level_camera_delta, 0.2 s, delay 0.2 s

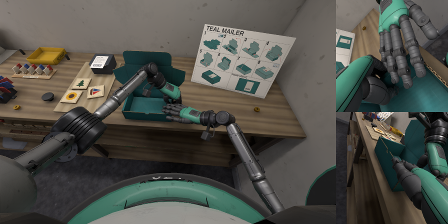R 47 552 302, -37 93 1, -74 -30 60, 30, tips 55 104 74, 27 144 97, 4 154 102, -17 147 95, -39 123 85. L 20 550 414, 0 100 0, -98 1 19, 4, tips 16 -39 123, 21 -58 125, 4 -57 124, -12 -55 121, -27 -60 109. Base. Head -1 55. Camera 1437, 0 82 57, 100 0 0

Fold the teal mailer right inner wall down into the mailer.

R501524499499500500500t500500500i500498502m500499500r499500501l500500500 L500507500500500500496t499473487i499516494m500505498r500504499l500500500 B500500500
